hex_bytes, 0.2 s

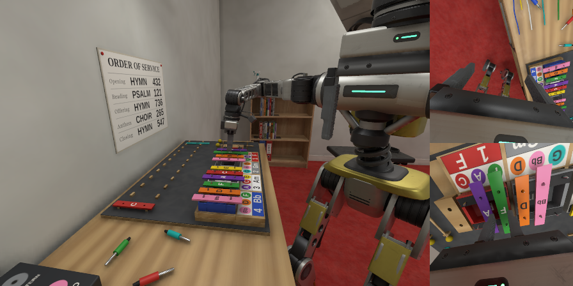R 58 258 793, -9 100 2, -18 0 -98, 27. L 205 66 228, 0 100 0, -74 0 67, 110. Base. Camera 351, -1 29 96, 100 3 0

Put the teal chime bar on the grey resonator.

6E36A77A87F67E27E4A7D800800800800800800000800800800
